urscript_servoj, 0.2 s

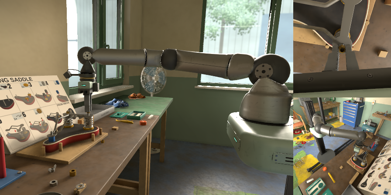R joints 31 83 85 63 -81 89 -164, 709 -2 138, 0 0 -100, 27 -96 0, 12. Torso joints 549. Base. Camera 270 707 313, 24 -96 -15, -97 -25 3
servoj([0.5346, 1.4460, 1.4818, 1.0981, -1.4203, 1.5526, -2.8619])
rq_move(227)
set_torso([0.549])
set_base([0.000, 0.000, 0.0000])

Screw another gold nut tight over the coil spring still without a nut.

servoj([0.5373, 1.4675, 1.5036, 1.1019, -1.4496, 1.5607, -2.8579])
rq_move(236)
